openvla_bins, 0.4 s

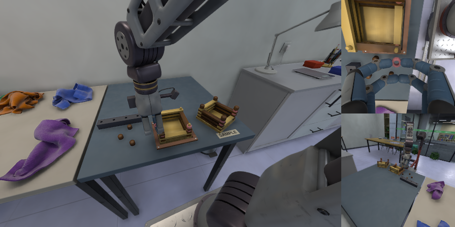R -64 53 392, -1 78 62, 33 59 -74, 14, tips 19 -18 130, 18 12 131, -18 6 128, -18 -7 128. Base. Head -20 39. Camera 376, 0 -78 -63

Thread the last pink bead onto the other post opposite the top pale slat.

133 125 130 128 128 128 0 128 128 128 128 128 128 128 128 128 128 128 128 128 128 128 128 128
